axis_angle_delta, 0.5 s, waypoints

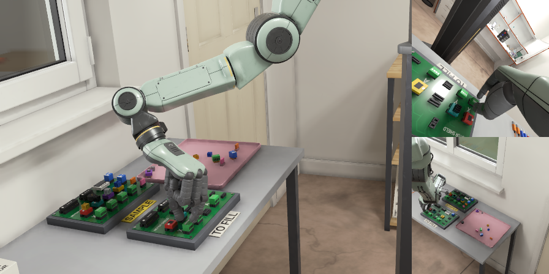R 216 460 63, -12 17 -98, -93 -35 5, 4, tips 19 40 148, 21 72 150, 8 54 75, -14 52 67. Camera -623 1045 576, 75 -58 -32, -64 -77 -9

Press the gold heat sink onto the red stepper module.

position: 7.4 -6.2 3.0; rotation: -0.10 -0.02 -0.99 24.1; gripper: 0.9; thumb: -0.1 -0.4 0.0; index: -0.1 0.4 0.0; middle: -0.1 0.0 1.0; ring: 0.0 -0.3 1.1
